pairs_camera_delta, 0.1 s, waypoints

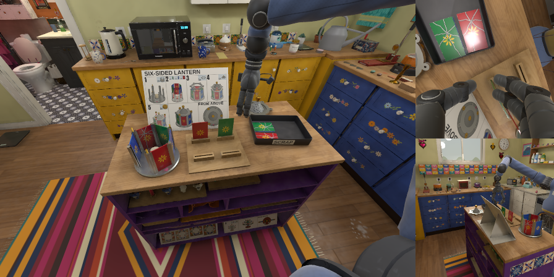R 164 -126 717, -3 79 61, -37 56 -74, 30, tips 0 -27 176, 15 26 178, -15 26 178. Camera 554, 0 -73 -68

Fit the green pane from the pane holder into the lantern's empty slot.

position x=-64 y=+9 z=-23 rotation rx=+4.7 ry=-17.1 rz=-17.0 grip=+1 thumb thumb_x=+0 thumb_y=+0 thumb_z=+0 index index_x=+0 index_y=+0 index_z=+0 middle middle_x=+0 middle_y=+1 middle_z=+0
